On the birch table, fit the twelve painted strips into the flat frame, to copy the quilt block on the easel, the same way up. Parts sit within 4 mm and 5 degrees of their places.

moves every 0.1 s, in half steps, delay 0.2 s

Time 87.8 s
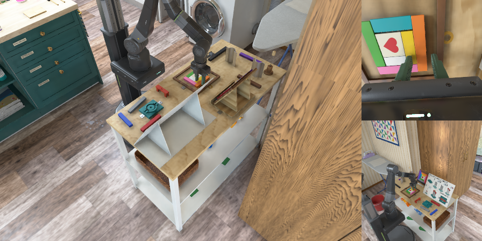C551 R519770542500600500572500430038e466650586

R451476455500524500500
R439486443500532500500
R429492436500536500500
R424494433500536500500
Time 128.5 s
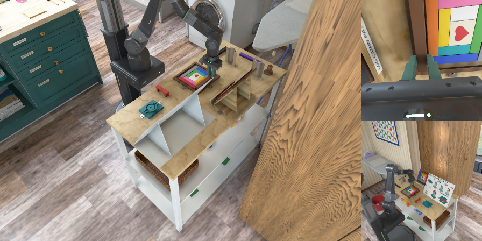C551 R536768551500600500428500570021e474653590

hold
R497504501
R498510499
R497512501
R496510502
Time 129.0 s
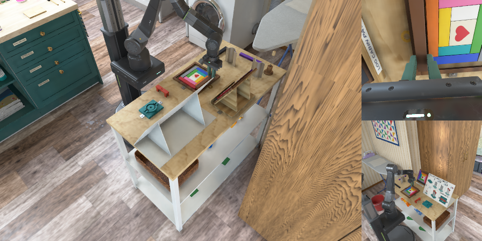C551 R537769550500600500428500570021e475653590

R493506503
R492502505
R495502504
R496502502
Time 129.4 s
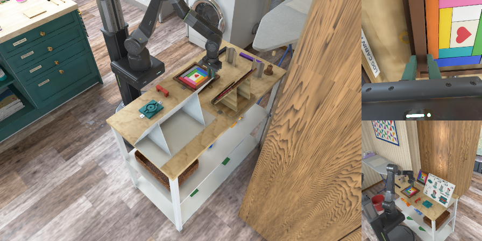C551 R536771551500600500428500570021e475654590

R497506501500498500500
R497508501
R497506501
hold
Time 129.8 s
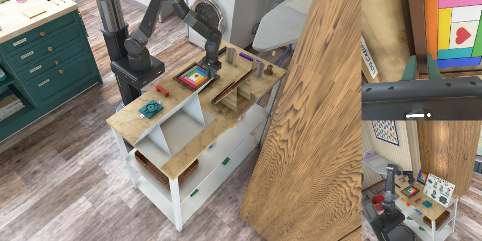C551 R536773551500600500428500569021e476654590

hold
R499498502500500500517
hold
hold
hold
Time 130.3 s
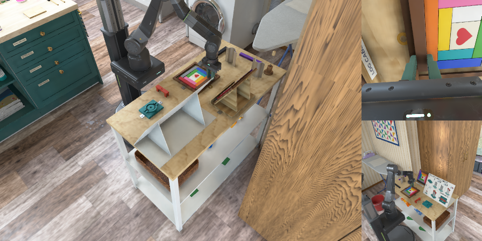C551 R536773551500600500428500569033e476654590

hold
hold
R499484502
R502470504500498500500
R514458511500488500500
